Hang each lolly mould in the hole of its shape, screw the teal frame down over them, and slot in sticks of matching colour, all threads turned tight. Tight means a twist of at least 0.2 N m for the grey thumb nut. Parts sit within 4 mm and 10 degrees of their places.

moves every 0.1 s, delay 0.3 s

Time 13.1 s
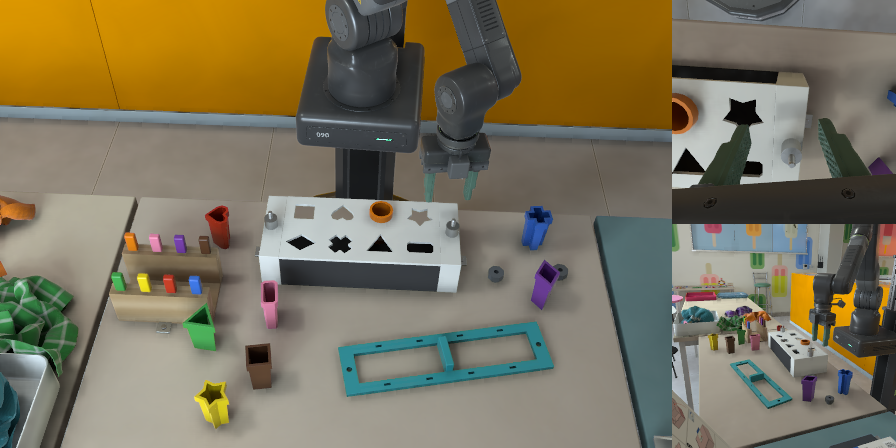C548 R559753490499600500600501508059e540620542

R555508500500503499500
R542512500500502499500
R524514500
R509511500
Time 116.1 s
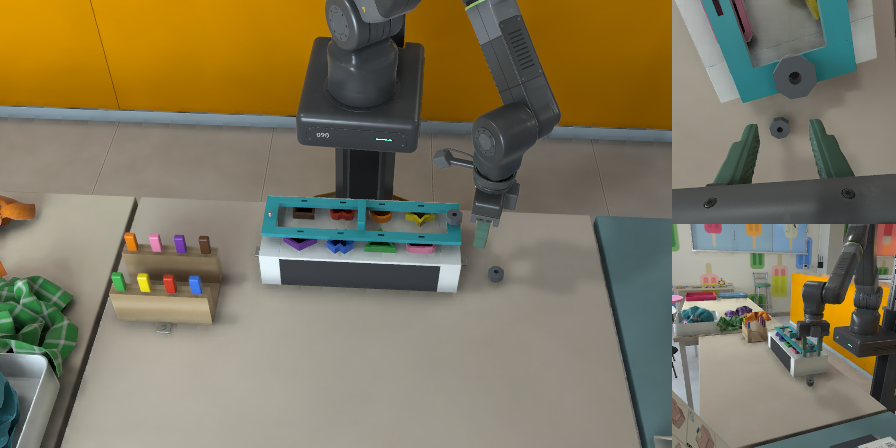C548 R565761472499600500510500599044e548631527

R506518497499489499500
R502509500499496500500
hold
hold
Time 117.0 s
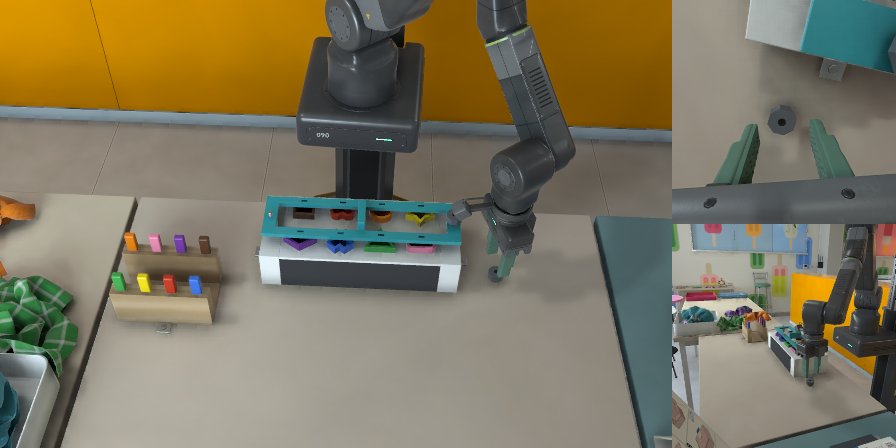C548 R571773469500600500471500596044e555639520

R500513501499478499500
R500513501500486499500
R499513500500493500500
R499511501500498500478
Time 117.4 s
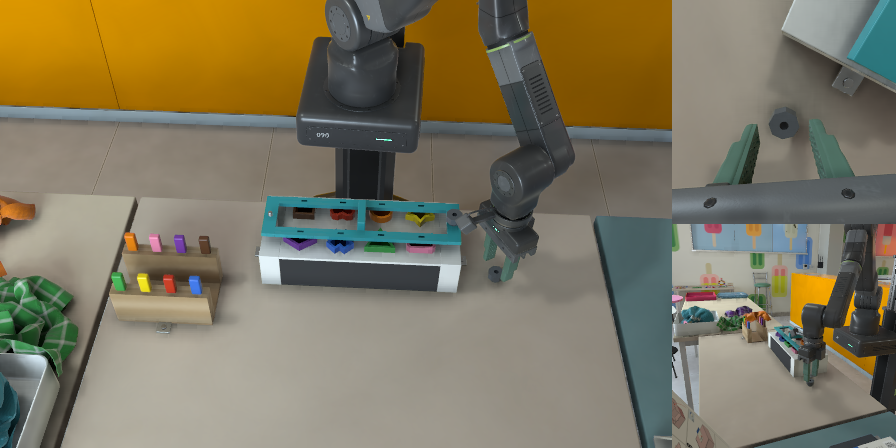C548 R572778468500600500443501582044e556642518

R499506501
hold
hold
hold
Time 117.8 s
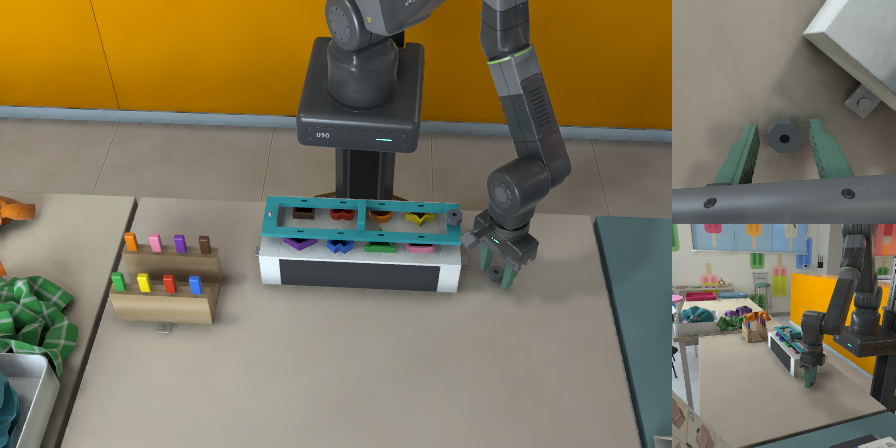C548 R572783468501600500438500578044e558645515

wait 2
R500499501500500500493
R500499501500500500504
hold
R499499501
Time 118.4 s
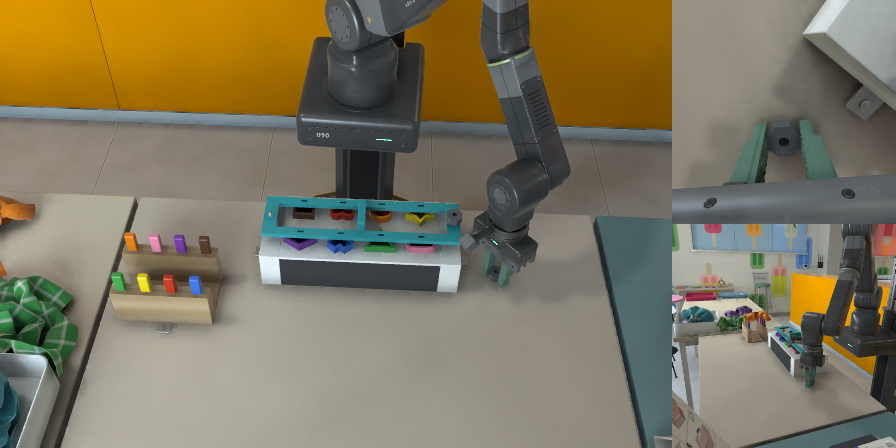C548 R572783468501600500438500578027e558645515

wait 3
R499490501
R499479501
R497463501
R493449502500499500500
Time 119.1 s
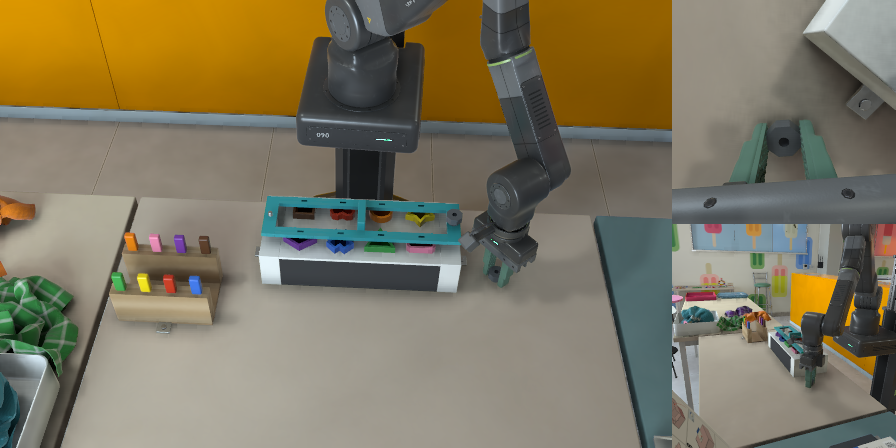C548 R572782468501600500438500578027e558644516

R487442503500498500500
R479442504500498500500
R466450506500496500500
R454461508500495500500
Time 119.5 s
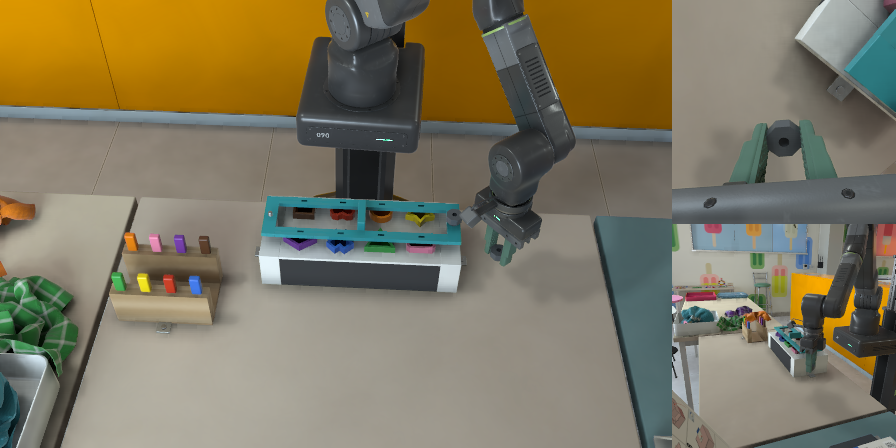C548 R569762469501600500437501577027e549632526

R445478509500494501500
R439491511500493501500
R437498511500493501500
R437500511500493501500
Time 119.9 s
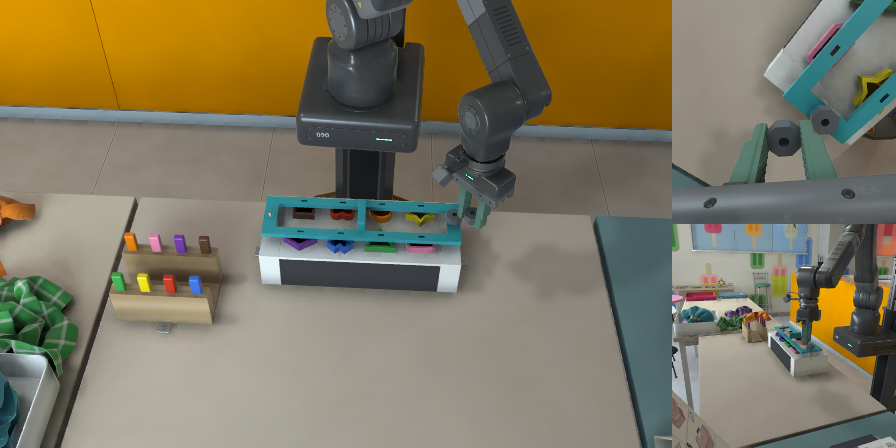C548 R547744472501600500430501572027e534621536

R437501511500493500500
R437500511500493500500
R436500510500493501500
R437500510500493501500
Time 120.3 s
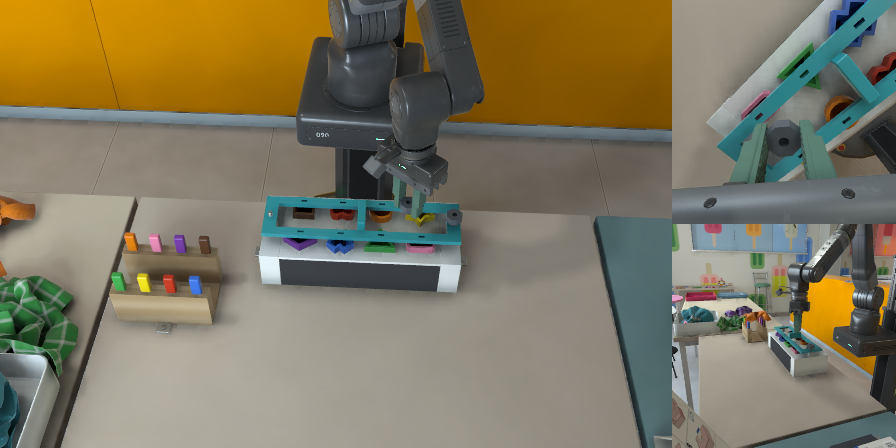C548 R523744475501600500424501565027e522618539

R437501511500493501500
R437501510500493501500
R440500510500493501500
R445500509500494501500
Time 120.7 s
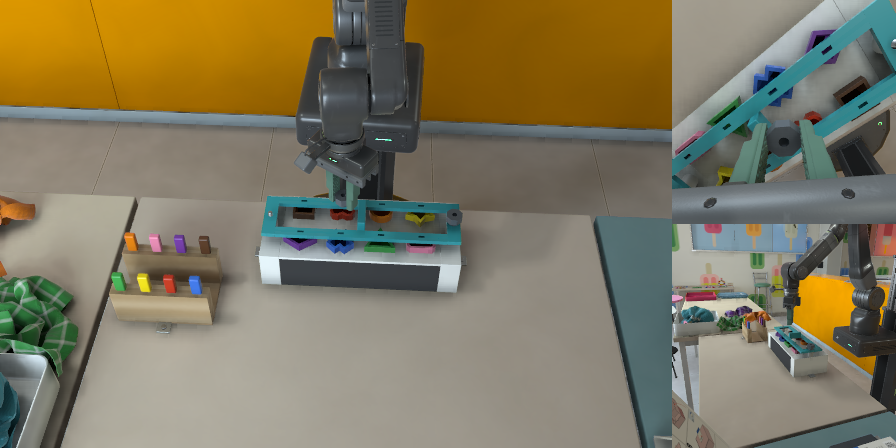C548 R495744480501600500417501556027e511617539

R459500507500495501500
R474500504500497501500
R488500502
hold
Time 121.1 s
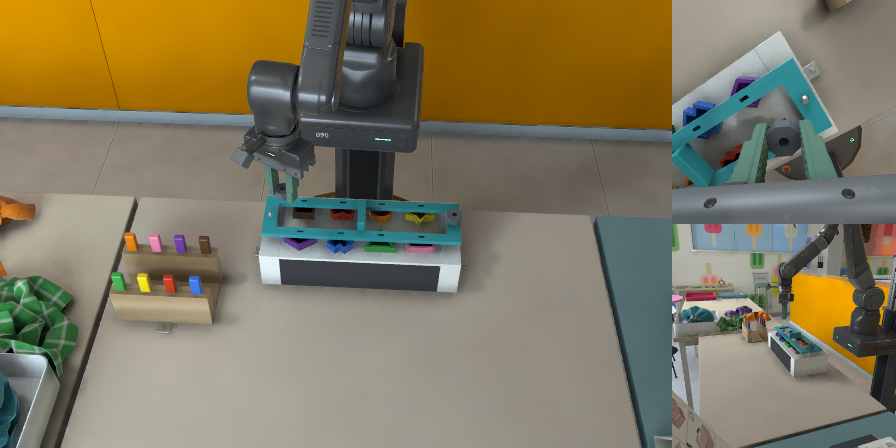C548 R470744483501600500412501548027e501618539

hold
hold
hold
hold
